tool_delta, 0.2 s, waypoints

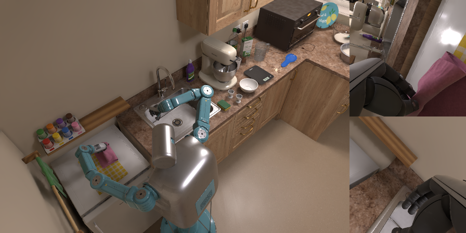R -210 1277 1125, -6 100 7, -69 -9 72, 36, tips 15 21 124, 21 72 125, 4 73 125. L -607 1463 992, -18 91 38, -80 9 -59, 1, tips 15 -40 124, 21 -57 125, 4 -56 125. Base. Camera 2399, -5 75 66, 100 6 0

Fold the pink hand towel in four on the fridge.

R500500501500500500499t500500500i500499500m500500500 L508515512502498500499t500495498i500506498m500503498
